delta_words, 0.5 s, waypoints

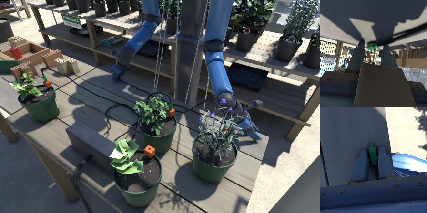R -269 652 1028, -41 87 28, 56 0 83, 22. L 414 650 570, 70 71 -12, 17 0 99, 36. Base. Camera 669, 0 65 76, 100 0 0

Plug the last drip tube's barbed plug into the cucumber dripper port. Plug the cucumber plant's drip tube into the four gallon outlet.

R near 1 close 1 L left 1 up 1 tipaway 0 close 36 B500500500
